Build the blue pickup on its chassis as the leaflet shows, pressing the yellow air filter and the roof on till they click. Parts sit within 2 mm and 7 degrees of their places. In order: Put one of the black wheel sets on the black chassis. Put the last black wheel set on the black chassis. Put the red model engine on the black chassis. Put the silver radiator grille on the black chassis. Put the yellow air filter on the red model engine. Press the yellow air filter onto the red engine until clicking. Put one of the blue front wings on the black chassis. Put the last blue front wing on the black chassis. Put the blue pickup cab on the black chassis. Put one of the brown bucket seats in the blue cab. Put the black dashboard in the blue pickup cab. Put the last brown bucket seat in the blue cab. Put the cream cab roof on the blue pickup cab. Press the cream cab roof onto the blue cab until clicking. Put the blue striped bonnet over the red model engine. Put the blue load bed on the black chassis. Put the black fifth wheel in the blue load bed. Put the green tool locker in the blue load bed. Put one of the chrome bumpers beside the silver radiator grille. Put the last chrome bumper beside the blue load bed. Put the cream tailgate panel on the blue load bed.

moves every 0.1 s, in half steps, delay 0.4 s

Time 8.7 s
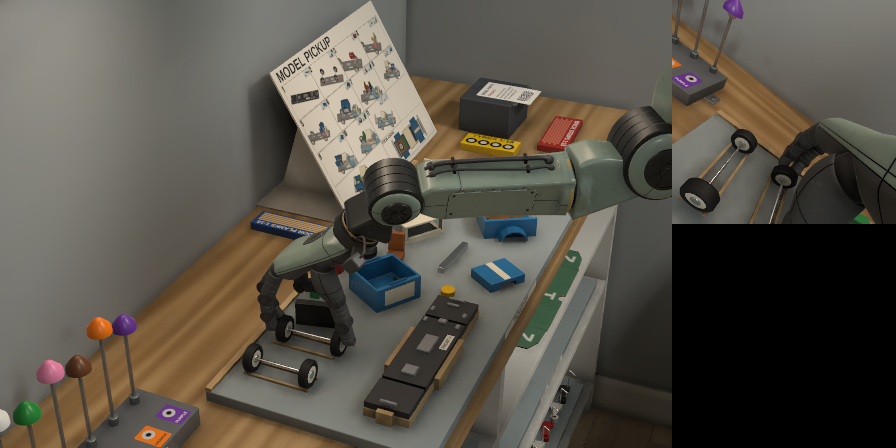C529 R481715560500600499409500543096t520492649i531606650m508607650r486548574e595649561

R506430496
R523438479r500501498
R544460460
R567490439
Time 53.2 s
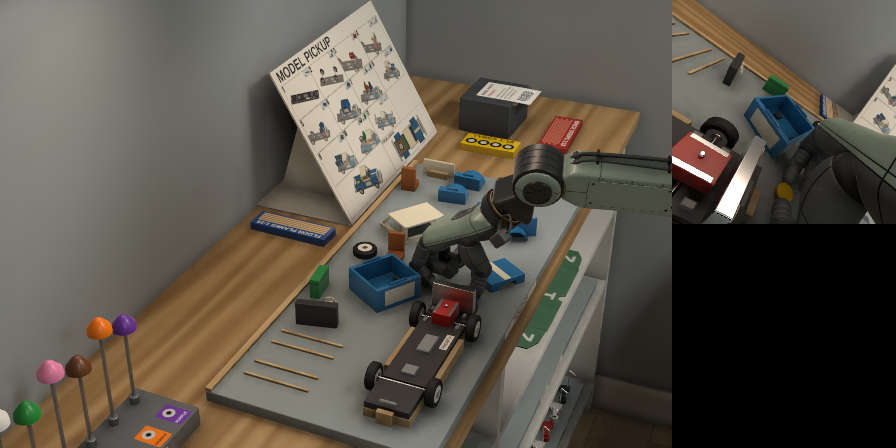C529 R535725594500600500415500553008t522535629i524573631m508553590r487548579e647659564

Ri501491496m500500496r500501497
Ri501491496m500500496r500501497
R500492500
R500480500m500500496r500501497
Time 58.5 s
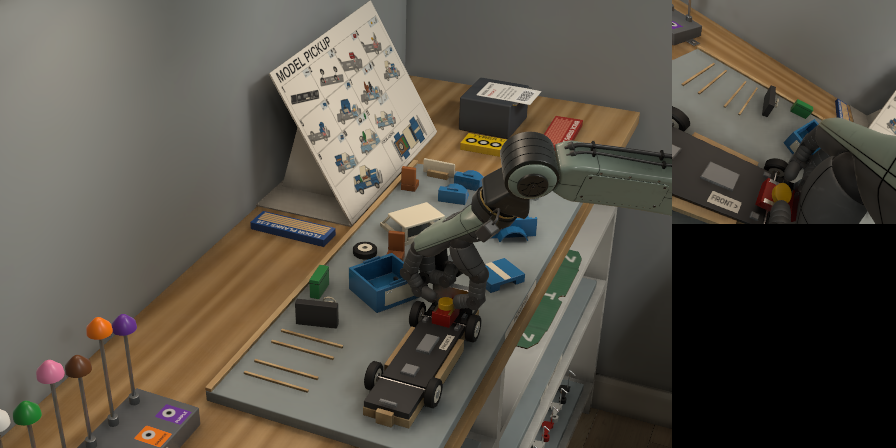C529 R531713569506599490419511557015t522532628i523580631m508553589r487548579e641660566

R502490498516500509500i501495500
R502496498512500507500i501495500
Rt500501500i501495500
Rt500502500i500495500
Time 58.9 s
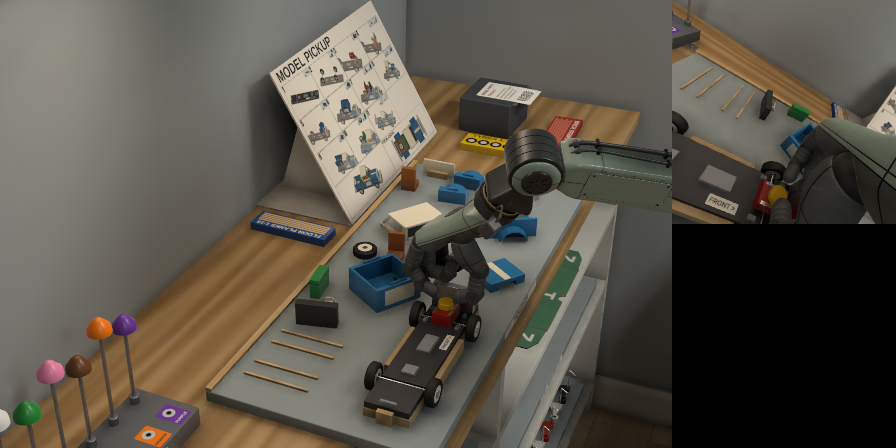C529 R531711570504600493418507557010t522536629i523576631m508553590r487548580e642660566

R500502500500500500500t500503500i500495500
Rt500504500i500495500
Rt500504500i501495500
R500506500t500504500i501495500
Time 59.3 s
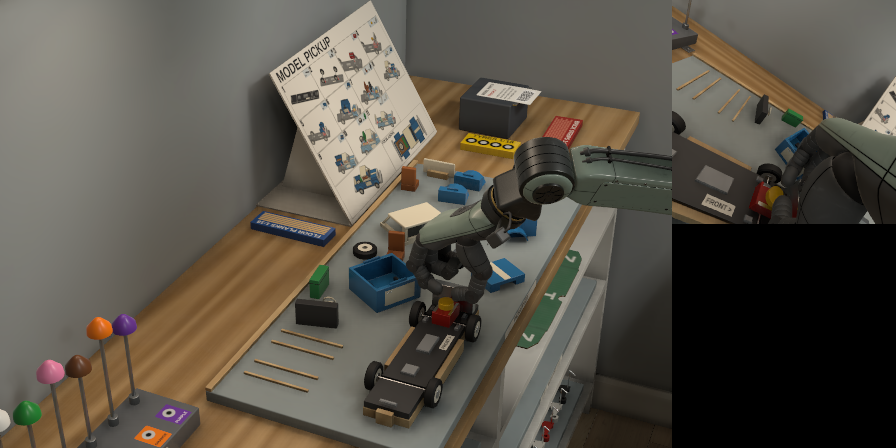C529 R531710570500600500418500558004t522538629i524570631m508553590r487548580e644660566

R500514500t500504500
R500516500t500504500
R500514500t500504500
R502516500t500504500
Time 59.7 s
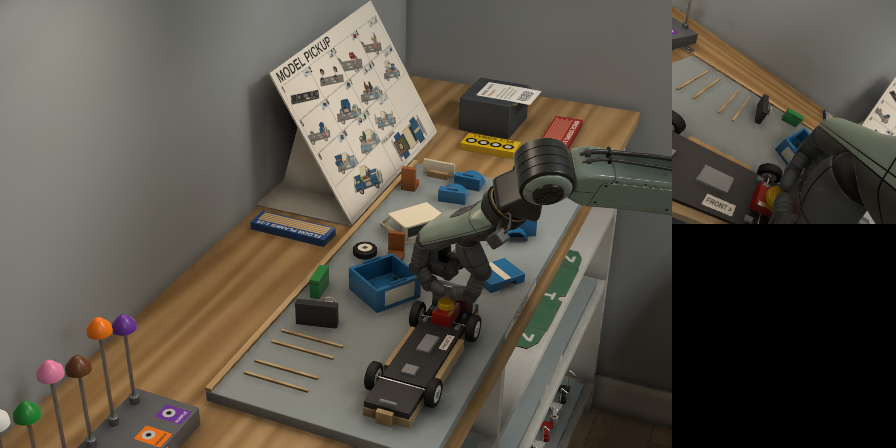C529 R531710570500600500418500558000t522542629i525565631m508553590r487548580e644660566

R502520500t500504500
R502524500
R502528500t500503501
R502530500t501501500i500499500m500500499r500500499
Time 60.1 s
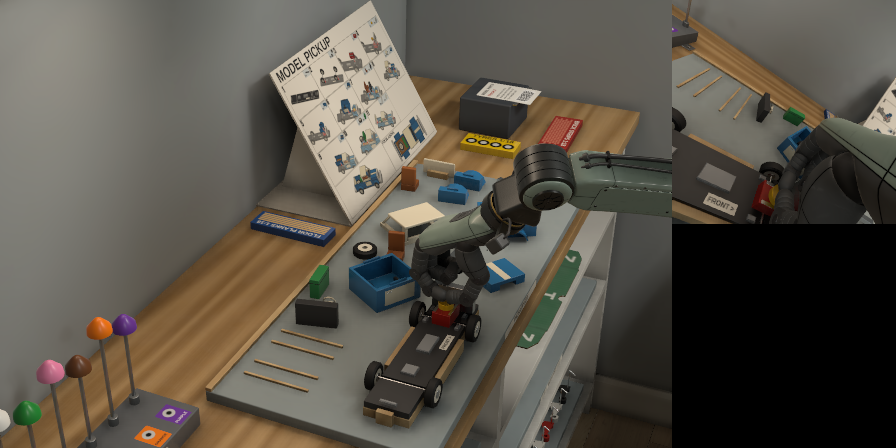C529 R531712570499600500418499558000t522546628i526562630m508553590r487548580e644659566

R502532500t501504498i500496498m500499496r500500497
Rt502507497i501493497r500500496
Rm500500496
Rm500500496r500500497
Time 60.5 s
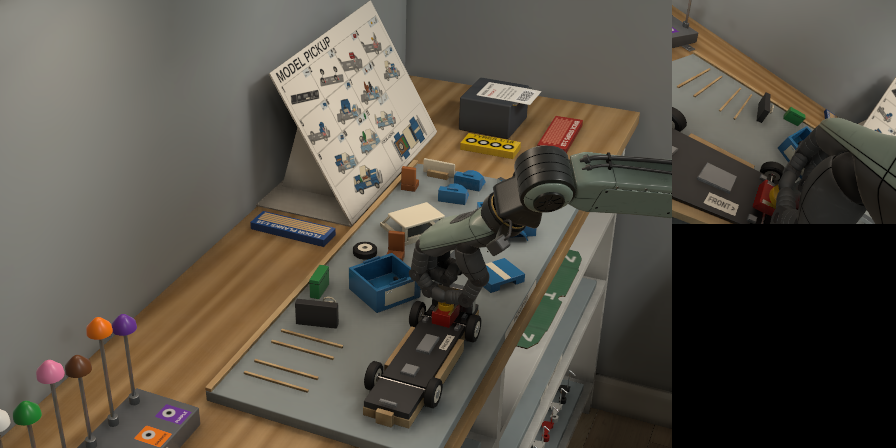C529 R531713570498600500418499558000t522548627i526562629m508553590r487548580e644659566

Rm500500496r500500497
hold
Rm500500496r500501497
Rr500501497
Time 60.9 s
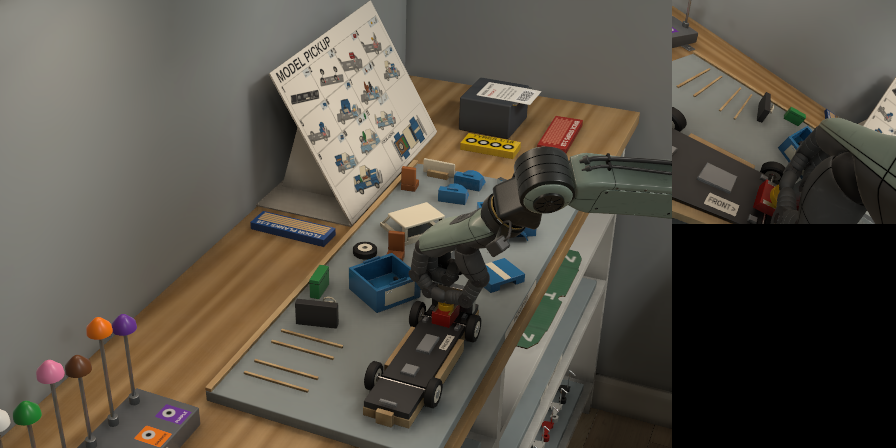C529 R531713570498600500418499558000t521547626i526561627m508553585r487548576e644659566

R504520500t502505499i501496499m500500499r500500499
R504510500t501500501i499503502m500499504r500499504
R502494500t501494502i498509503m500500507r500499507
R502478500t500493502i498511503m500500508r500499507
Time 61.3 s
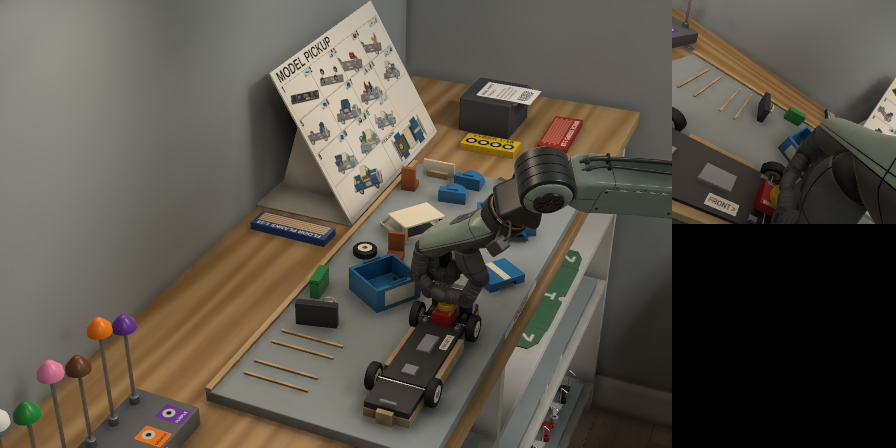C529 R531713570498600500418499558000t521547626i526561627m508552580r487549572e644659566

R502476500m500501506r500500505
Rt500497501m500500503
Rm500500502
hold
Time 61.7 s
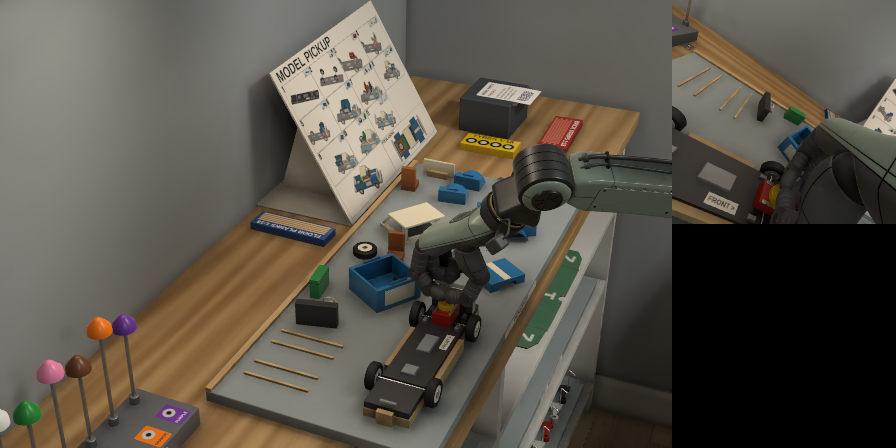C529 R531712570500600500418500558000t522545627i525566630m508552585r487548576e644660566

R498500500
hold
R502498506500502500500t500499500i500501500
R505492522500510500500
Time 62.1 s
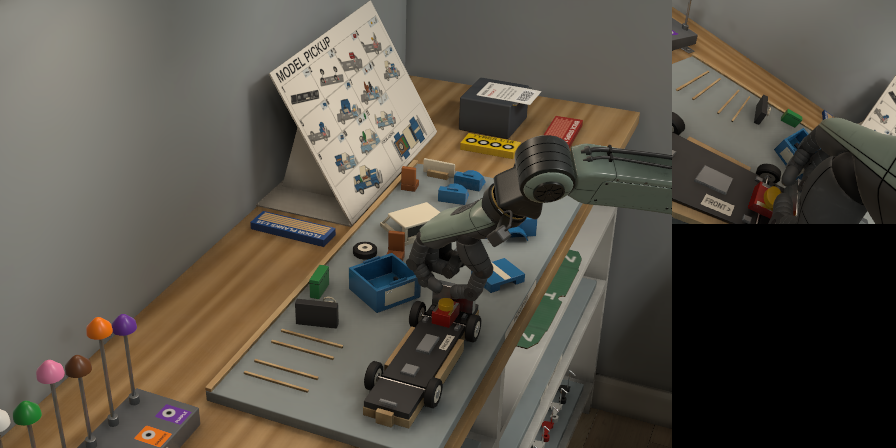C529 R531709570500600500418500558003t522540629i524572631m508552590r487548580e644660566

R508488544500518500500
R513494575500530500500
R516502601500540500500
R519504613500544500500
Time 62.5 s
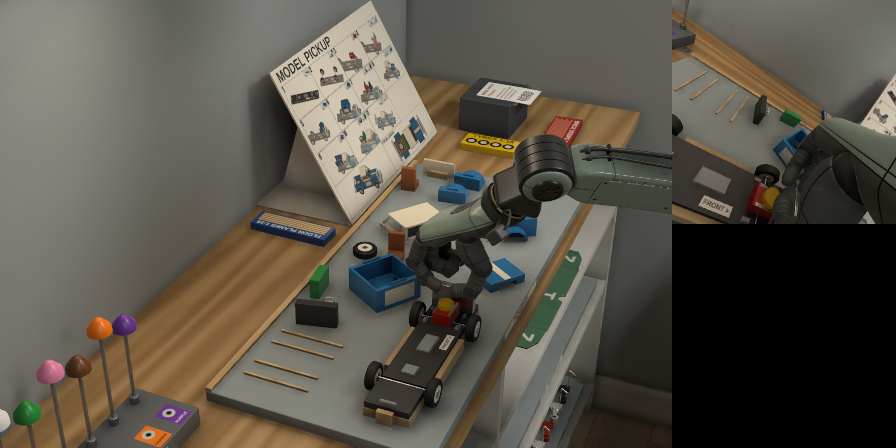C529 R532709571500600500419500559003t522540629i524573631m508552590r487548580e644660566

R521504617502546500500
R521504619502548498500
R519504617502548498500
R519506617502548500500
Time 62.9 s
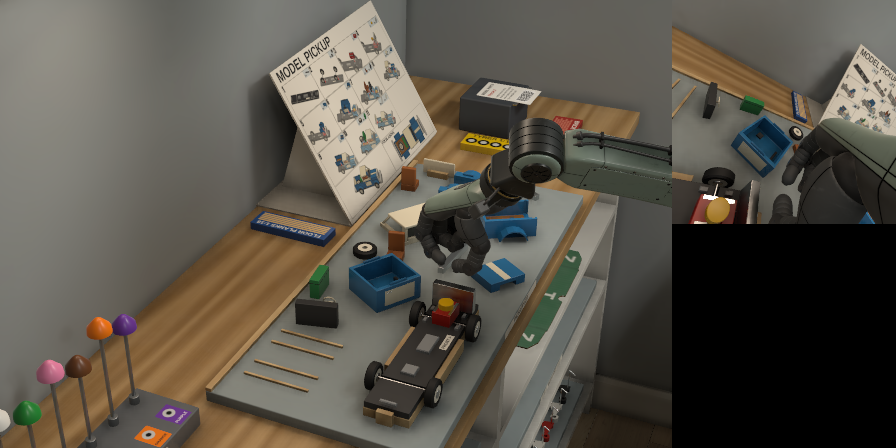C529 R534708588500600499436500577004t522539629i524573631m508552590r487548580e643660566

R519504619504548500500
R521504619504546498500
R521504617502546498500
R519504619502548500500
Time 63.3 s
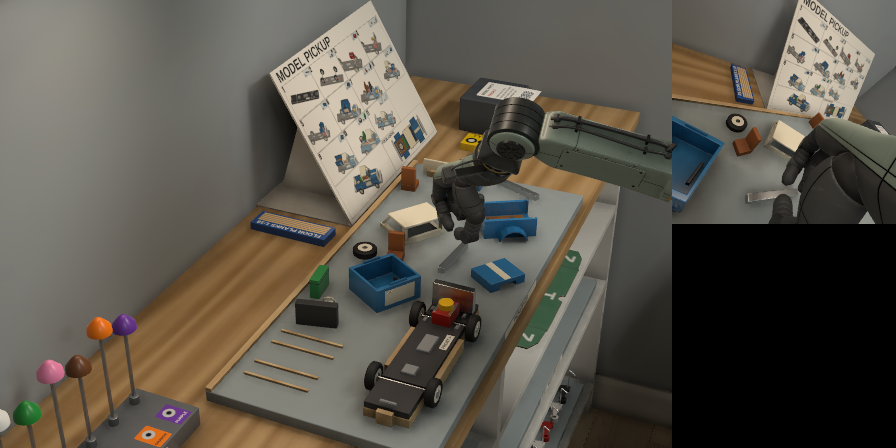C529 R539709614500600499467501594004t522539629i524573631m508552590r487548580e638660566

R519504619502548500500
R519502619502548498500
R519502617502548498500
R519502615502546498500
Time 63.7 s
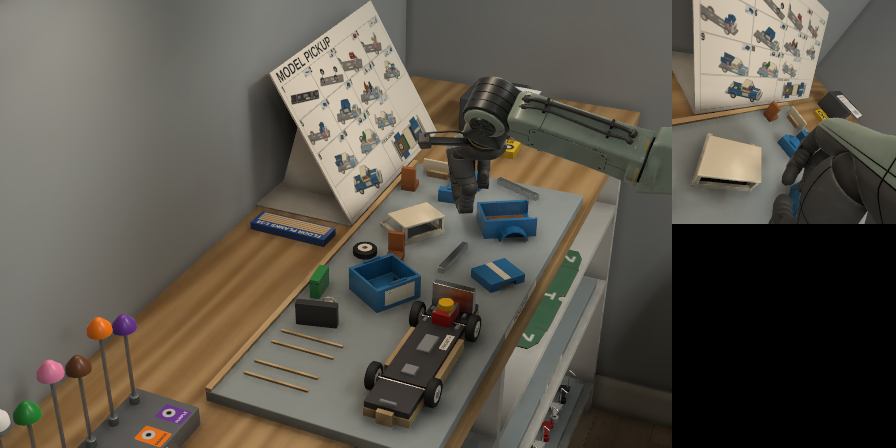C529 R544710640500600499502501600004t522539629i524573631m508552590r487548580e627659572

R518502605502540498500
R515502581502532500500
R510500552502522500500
R503498524
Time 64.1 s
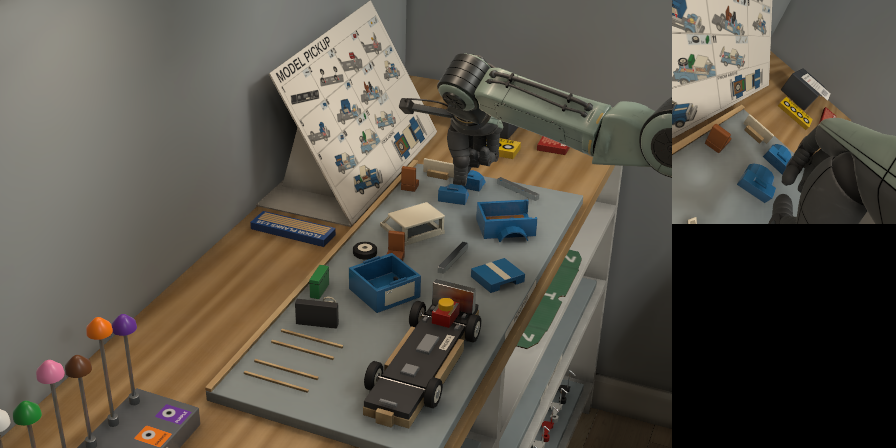C529 R548711666500600499537501593004t522539629i524573631m508552590r487548580e613654584

R500498506
hold
hold
R498514500
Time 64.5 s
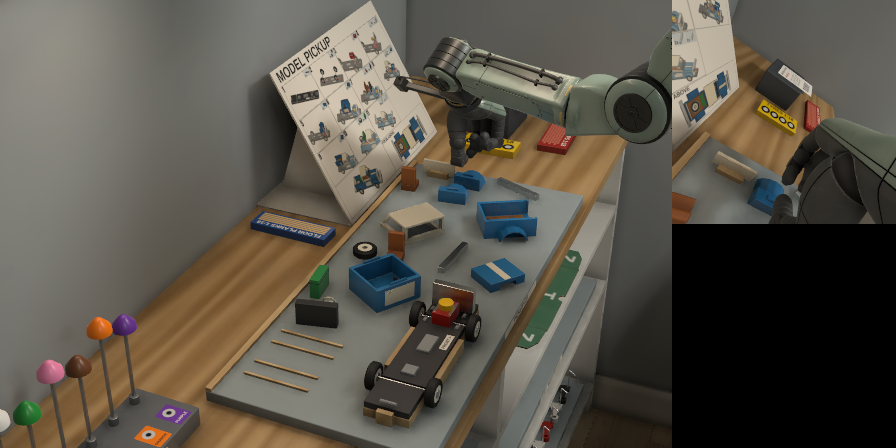C529 R551711681500600499556501583004t522539629i524573631m508552590r487548580e603647597

R498526500
R498526500502500500500
R498522500
R500520500
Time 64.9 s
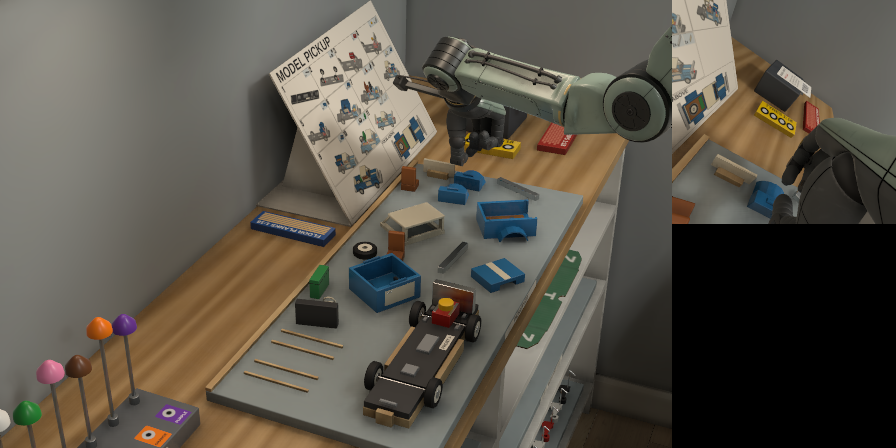C529 R551712681500600500556500583004t522539629i524573631m508552590r487548580e602647598

R500518500
R500510500
hold
R500500500
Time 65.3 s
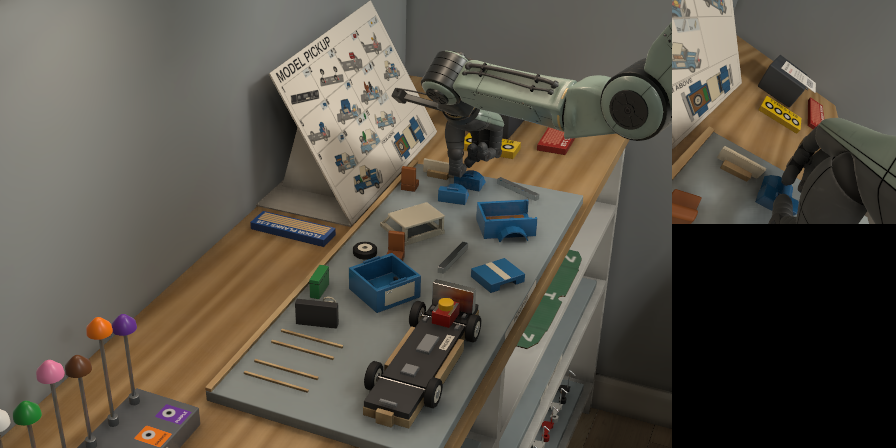C529 R550717681500600500556500583004t522539629i524573631m508552590r487548580e602646598

hold
R500498500
R500484500
R500470500
R500464500
R500468500
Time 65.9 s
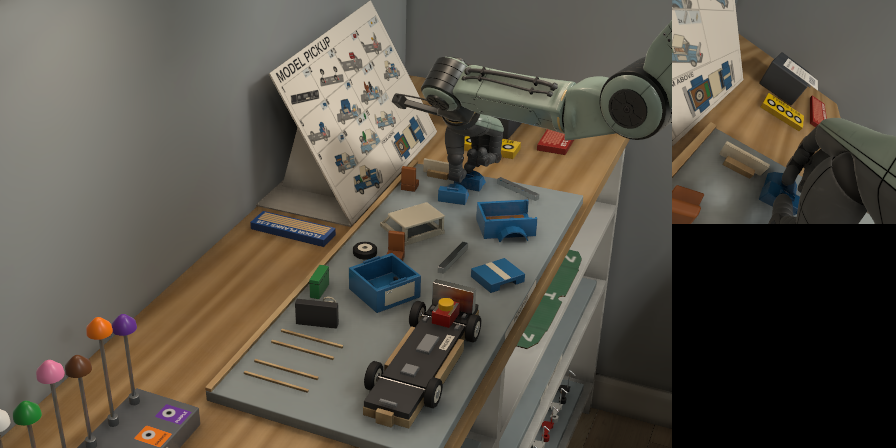C529 R550719681500600501556500583004t522539629i524573631m508552590r487548580e601646599

R500480500
hold
hold
R500518500498498500500
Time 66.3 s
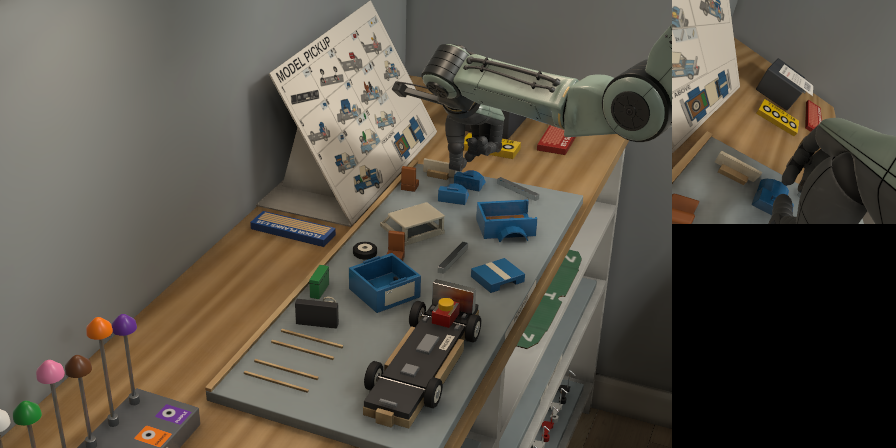C529 R550713681500600501556500583004t522539629i524573631m508552590r487548580e602647598

R500534500
R500538500
R500530500
R500516500
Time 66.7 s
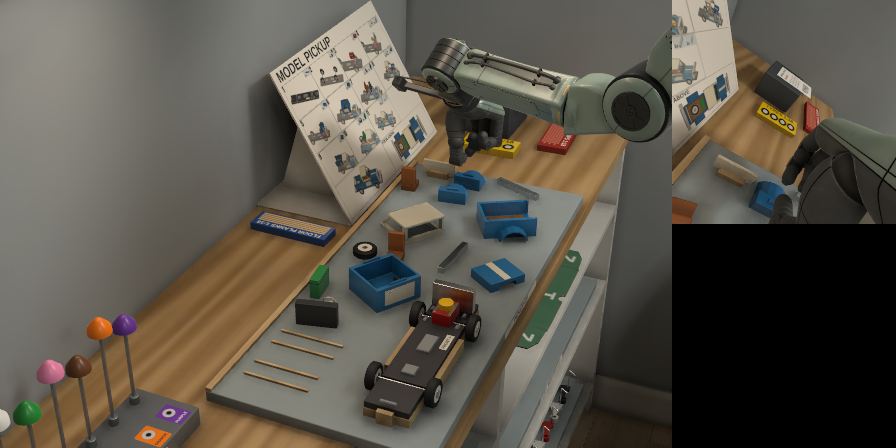C529 R550712681500600500555500583004t522539629i524573631m508552590r487548580e602647598

hold
hold
R500500500
Rt500502500i500498500
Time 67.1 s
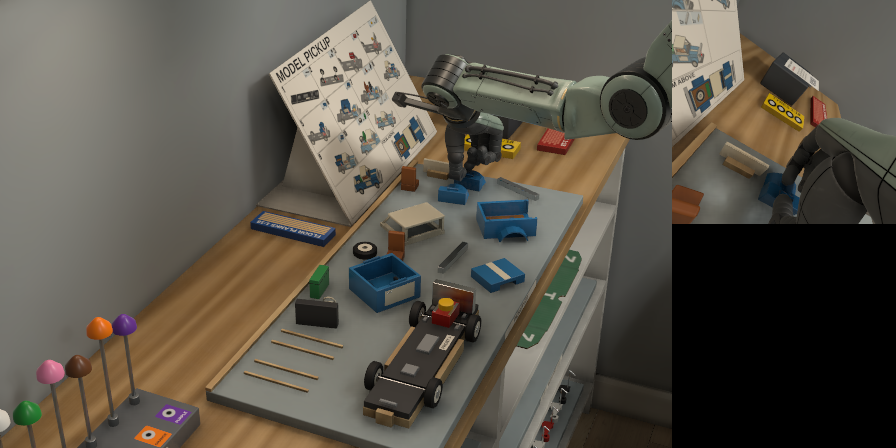C529 R550719681500600500555500584004t522539629i524573631m508552590r487548580e601646599

Rt500505500i500495500
Rt500505500i500495500
Rt500504500i500495500
Rt500503500i500501500
Rt500503500
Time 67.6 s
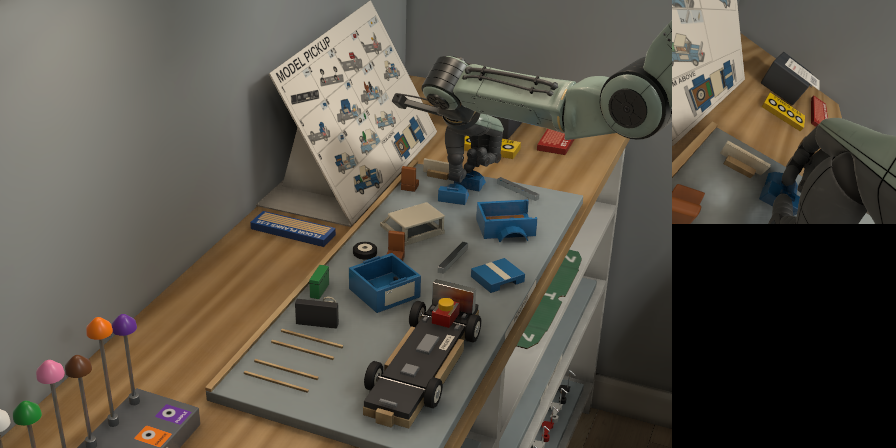C529 R550719681500600500555500584003t522540629i524572631m508552590r487548580e601646599

Rt500503500i500502500
Rt500504500
Rt500499500i500499500
Rt501503498i501495498m500500498r500500498
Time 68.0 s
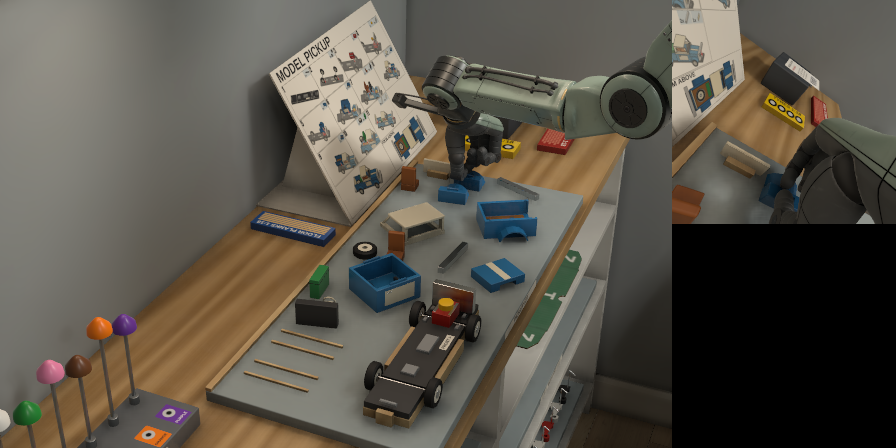C529 R550719681500600500555500584000t522545629i524569631m508552590r487548580e601646599

Rt501506496i501492496m500499496r500500496
Rt502511494i502489494
Rm500500496r500500496
Rm500500496r500500497
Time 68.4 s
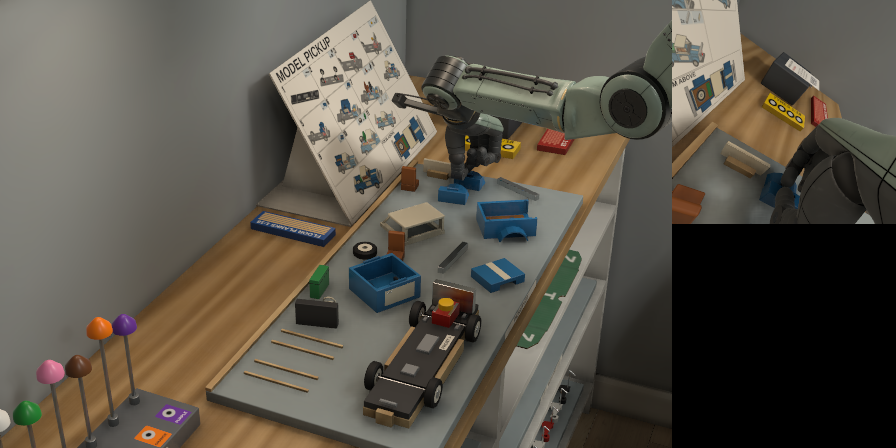C529 R550719681500600500555500584000t522547629i524570631m508552590r487548580e601646599

Rm500500496r500500497
Rm500500496r500501497
Rm500500496r500501497
R500496500
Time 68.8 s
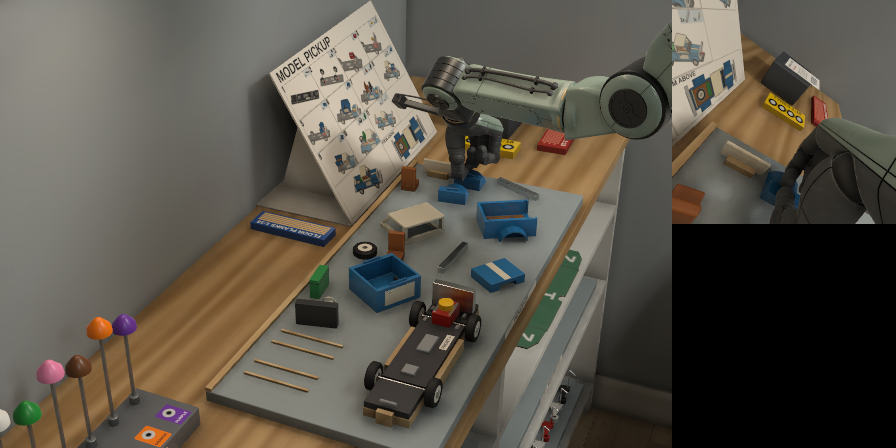C529 R550720681500600500555500584000t522548628i525567630m508552585r487548575e601646599

R500484500m500500496r500501497
R500468500
R500446498
R498434494500498498500m500502499r500501498
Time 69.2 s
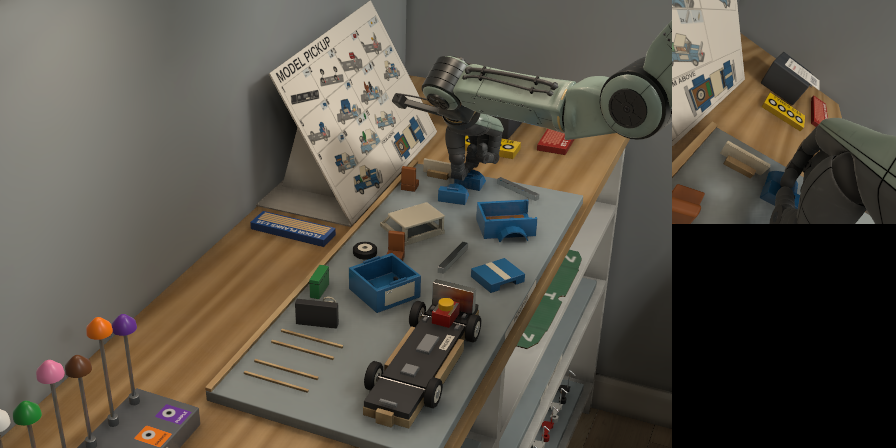C529 R550719681500600500555500584000t522548628i525567630m508552580r487549571e601646599

R493440474500488498500
R488456447500478500500
R483474417498468500500
R478488399498460500500
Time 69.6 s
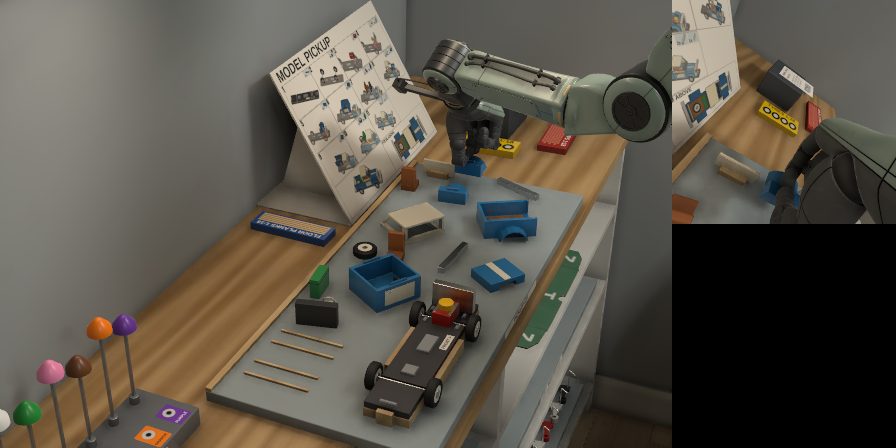C529 R550710681500600500555500584000t522548628i525567630m508552577r487550569e602647598

R475496391500456500500
R475498389500456500500
R475498389498456500500
R475498389498454500500
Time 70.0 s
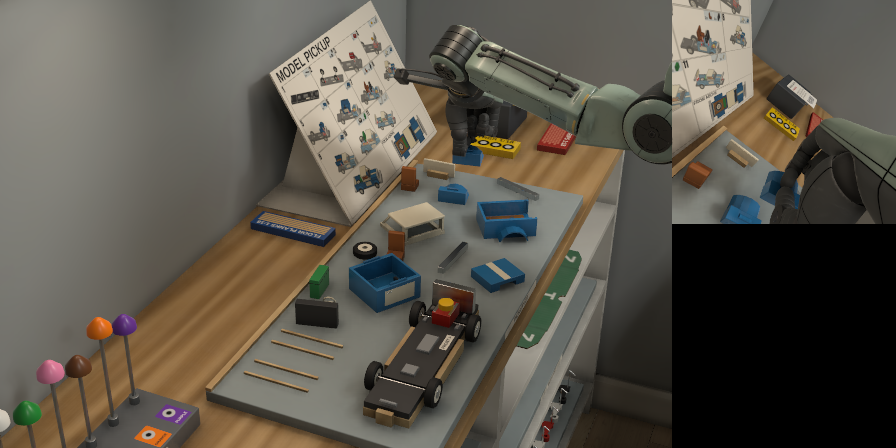C529 R547702668500600500538500593000t522548628i525567630m508554576r487551567e608651590

R475500389498454500500
R475500389498456500500
R473498389496456500500
R475498389496456500500
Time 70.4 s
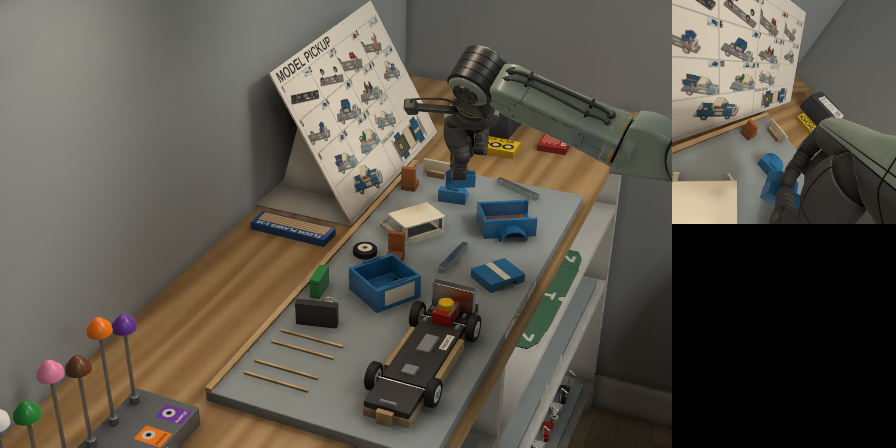C529 R542701644500600500505500600000t522548628i525567630m508554576r487551567e619657577

R475500389498454500500
R473500389498454500500
R475498389496456500500
R475498389496456500500
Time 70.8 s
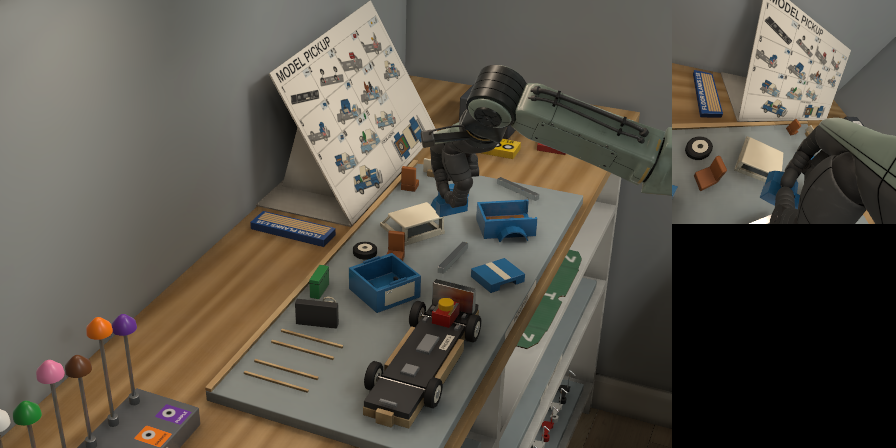C529 R536700620501600500472500596000t522548628i525567630m508554576r487551567e629659569

R473498389498454500500
R475498393498456500500
R478500405496462502500
R481504423496468502500
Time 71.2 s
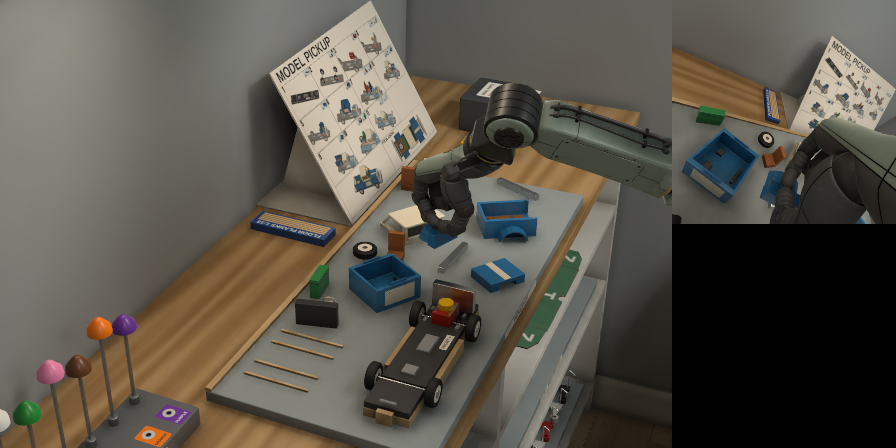C529 R531699595502600500442501581000t522548628i525567630m508554576r487551567e635659566

R488520451498480500500
R493536478498490500500
R496544492
R500542498
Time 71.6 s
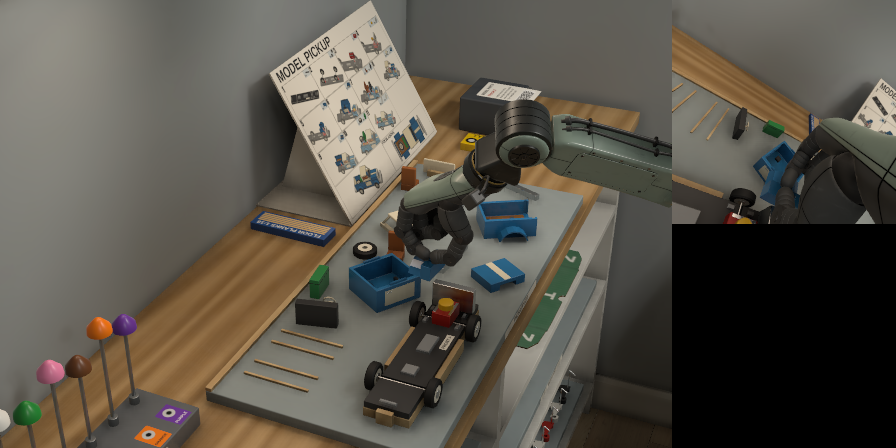C529 R526699574502600501420501560000t522548628i525567630m508554576r487551567e636659565

R502526500
hold
hold
hold
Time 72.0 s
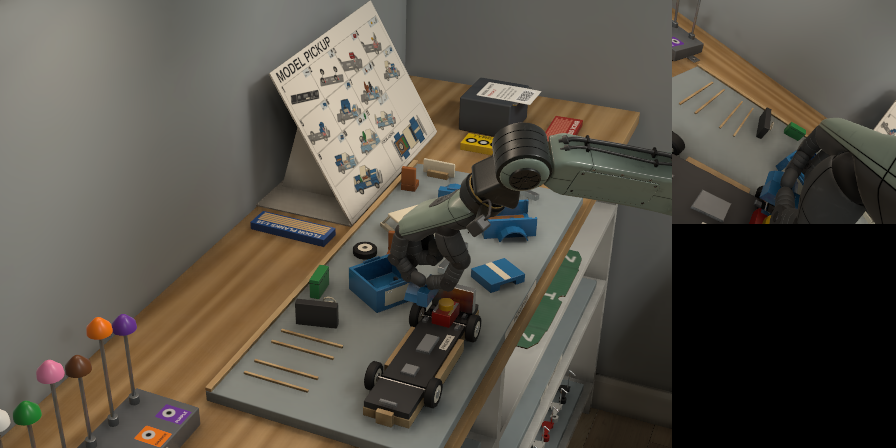C529 R525707569502600500416501554000t522548628i525567630m508554576r487551567e636660565

R500502502500500498500
R500506502498500496500
R500506502498500496500
R500504500t501511494i501491496m500500499r500501500
R500504500500500498500
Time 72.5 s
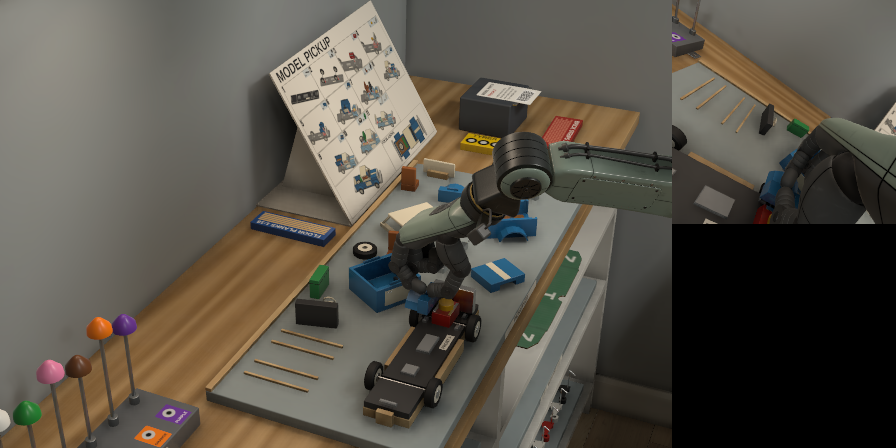C529 R525709569502600500416501554000t522548628i525567630m508554576r487551567e637660565

R500504500
R500506500
R500508500
R500508500
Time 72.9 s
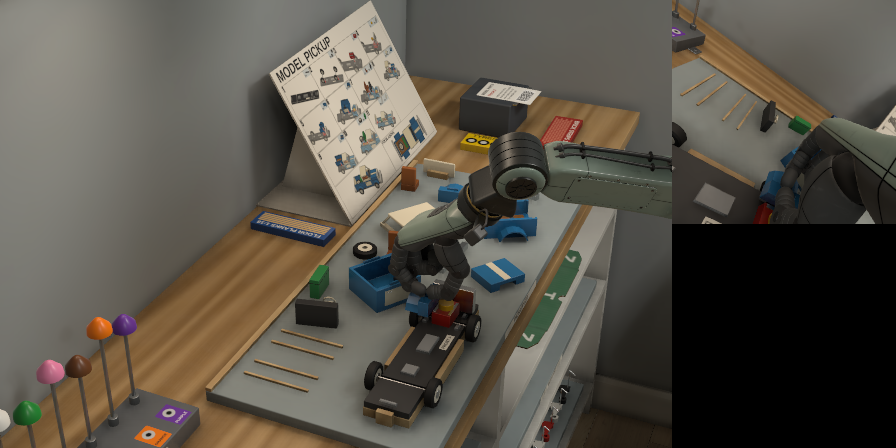C529 R525710569504600499416504554000t522548628i525567630m508554576r487551567e636659565

R500506500
R500506500
hold
R502502500
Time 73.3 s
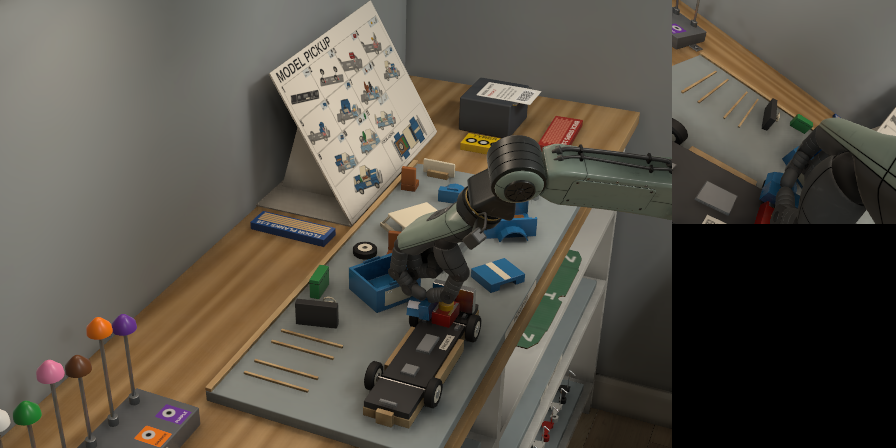C529 R525712569505600499416504554000t522548629i525567631m508554575r487552567e636659565

hold
hold
Rt501508495i501493496
Rt500503499i500498499
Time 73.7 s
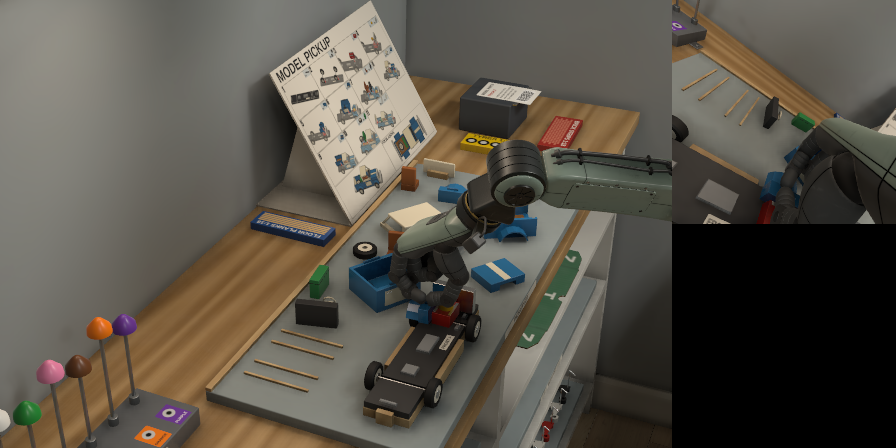C529 R525713569505600499416504554000t522548629i525567630m508554575r487552567e636659565

Rt500499500i500501500
hold
Rt500498500i500501500
Ri500502500
Rt500495500i500503500
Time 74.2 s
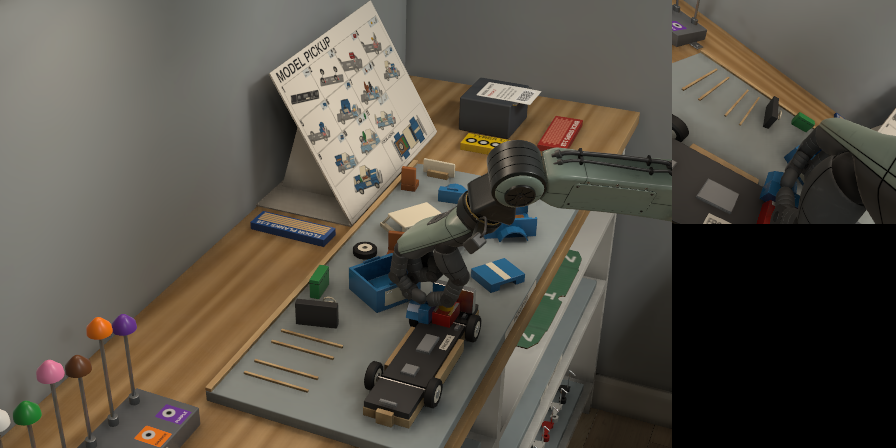C529 R525713569505600499416504554000t522548629i525567630m508554575r487552567e636659565

Rt500495500
Rt500495501
Rt500496501
R500498500
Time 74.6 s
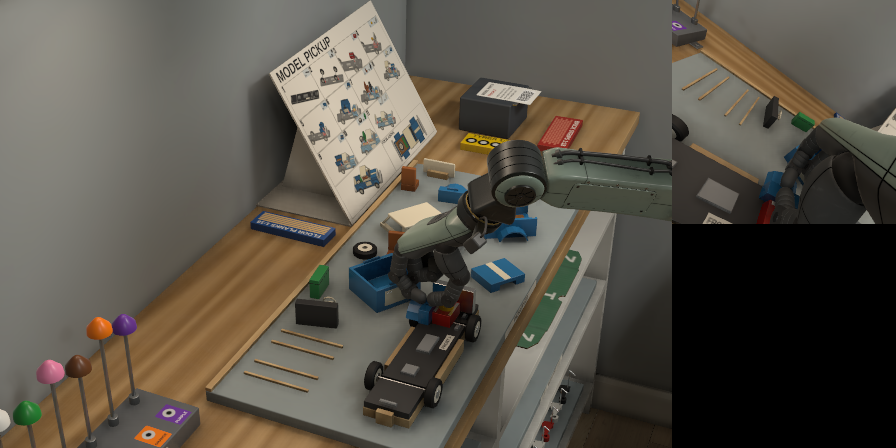C529 R525713569505600499416504554000t522547628i525569631m508554575r487552567e636659565

R500486500
R500474500t499497501
R500478500t500499500m500500501r500499501
Rm500499507r500498506
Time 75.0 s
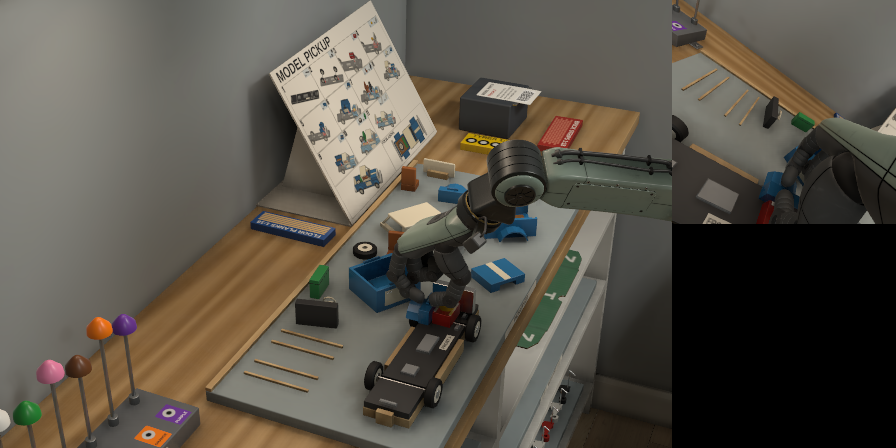C529 R525713569505600499416504554000t522544628i525571631m508554575r487552567e636659565

Rt500501500m500500508
Rm500501508r500499506
Rm499500507r500499506
R500498500m499499506r500499506
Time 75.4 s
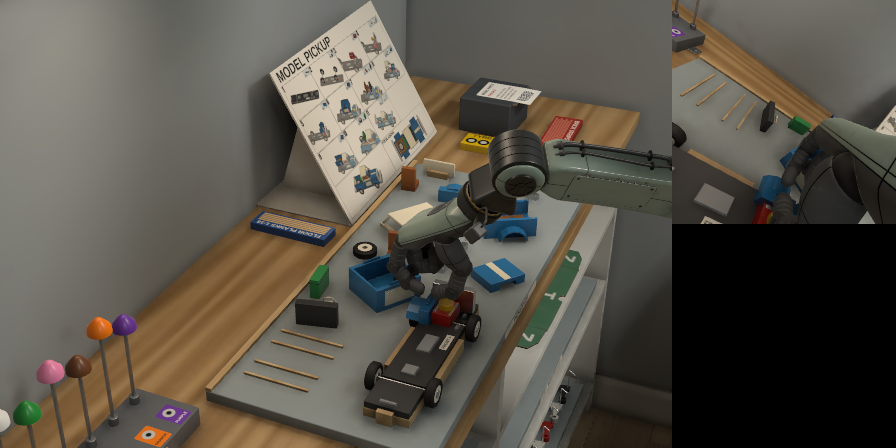C529 R525709569505600499416504554002t522541629i525571631m508554576r487552568e636659565

Re498514500
Rm500500502e496526500
Re494534500
Re494534500
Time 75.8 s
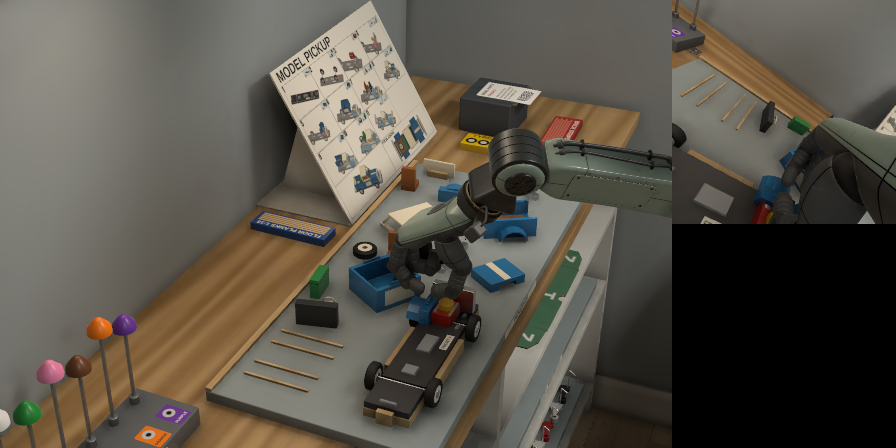C529 R525709569505600499416504554001t522542629i525571631m508554585r487549575e636659565

Re492534500
Re492530500
R500500500e494524500
R500502500e496516500
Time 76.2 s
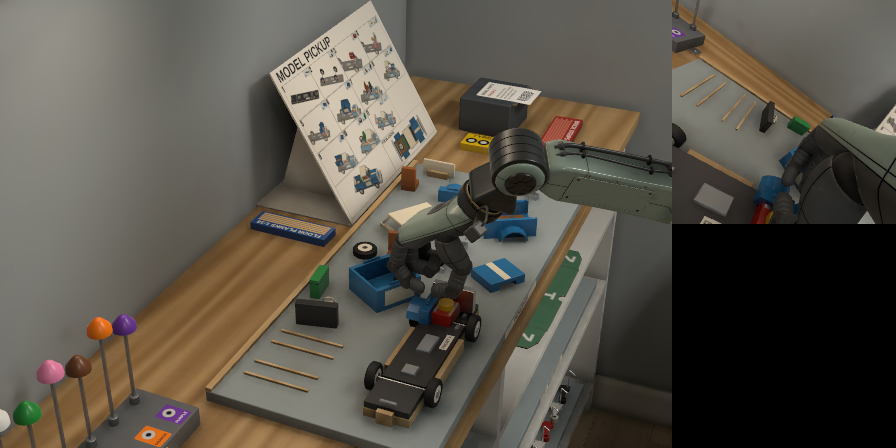C529 R525709569504600499416504554001t522542629i525571631m508553589r487549579e635664565

hold
hold
hold
hold
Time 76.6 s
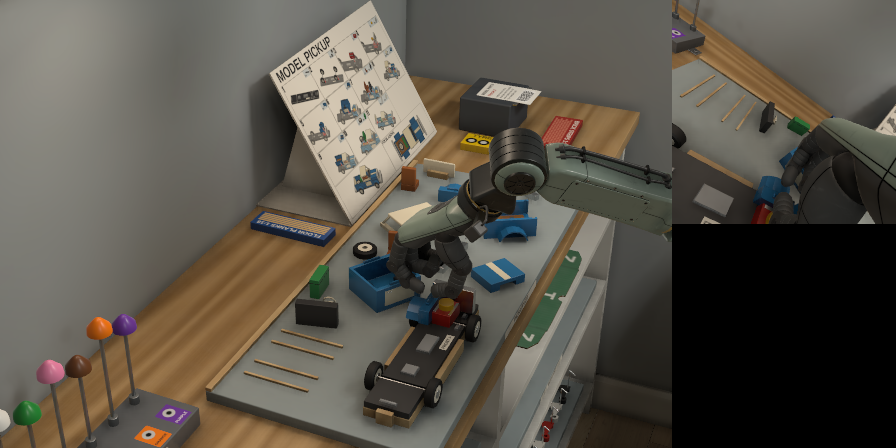C529 R525709569504600499416504554001t522542629i525571631m508553589r487549579e634671565

R503494514500492500500t500498500i499502500
R507488532500484500500
R512492557500474502500
R515498573500464502500
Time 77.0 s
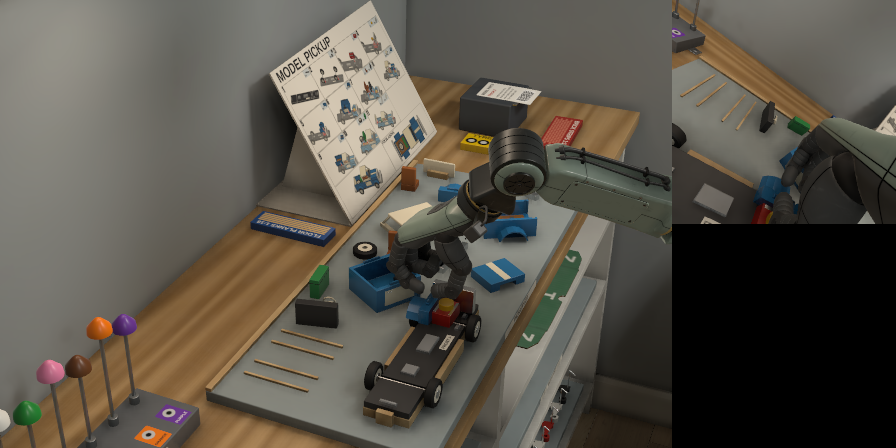C529 R525709569505600499416504554001t522542629i525571631m508553589r487549579e633672565

R517502579500460502500
R517504581500460502500
R517504581502460502500
R517504581502460500500
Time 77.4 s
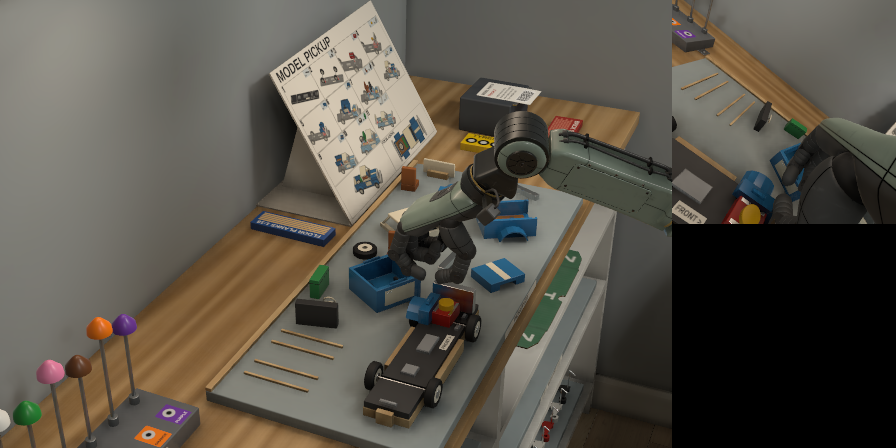C529 R527708578504600500409504540004t522540629i524573631m508553589r487549579e636672566

R517504583500458500500
R516504587500456500500
R518504591500456500500
R518504595500454500500
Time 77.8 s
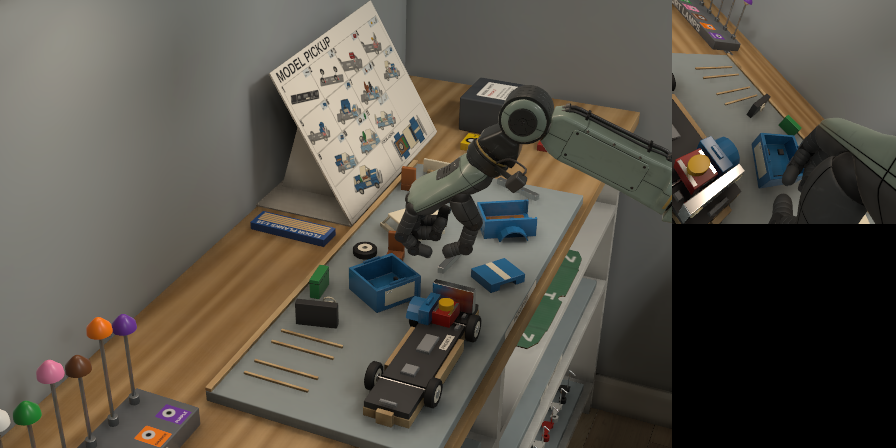C529 R530708596503600501401503511004t522540629i524573631m508553589r487549579e637672567

R520504601500450500500
R520504605500448500500
R520506605500448500500
R520504599500450500500
